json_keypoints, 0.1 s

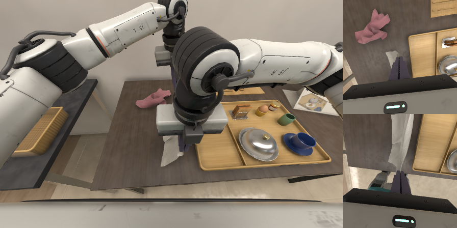R 281 -36 1034, 1 1 -100, 5 -100 -1, 2. L 545 -23 1045, 4 -8 -100, 5 -100 8, 2. Base. Head 0 52. Camera 145 0 1362, 62 0 -78, 0 -100 0
{"right": {"points": [279.5, -36.9, 1154.1, 280.1, -25.1, 1034.2, 281.1, -47.3, 1034.1]}, "left": {"points": [540.7, -13.8, 1164.4, 545.4, -34.6, 1045.8, 544.4, -12.4, 1043.9]}, "base": [0.0, 0.0, 0.000], "head": [0.000, 0.901]}

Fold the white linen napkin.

{"right": {"points": [279.2, -50.3, 1176.3, 279.4, -40.2, 1056.3, 280.3, -60.2, 1056.3]}, "left": {"points": [539.5, -25.2, 1188.1, 545.3, -48.2, 1069.9, 544.2, -25.7, 1067.6]}, "base": [-0.1, 0.0, 0.000], "head": [0.003, 0.901]}
